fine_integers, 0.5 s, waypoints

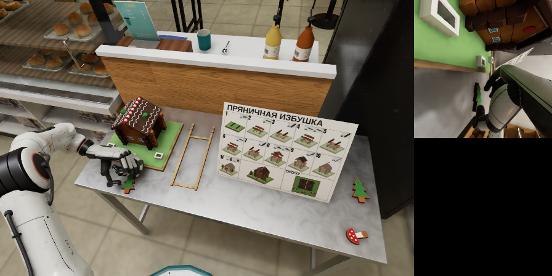R 524 96 21, -66 -28 -70, 38 -93 1, 28, tips 23 32 155, 24 101 156, 9 62 105, -14 57 94, -30 56 84. Base. Camera 95 -279 837, 60 5 -80, -3 -100 -9
52375,9555,2126,27076,5261,-11322,2841,2307,3185,15484,2351,10115,15629,878,6198,10519,-1390,5677,9395,-2982,5551,8445,0,0,0

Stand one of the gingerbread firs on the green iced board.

52429,9535,425,27079,5258,-11319,2139,2406,3835,15484,2401,9565,15629,880,6208,10466,-1394,5676,9404,-3017,5484,8367,8,9,1
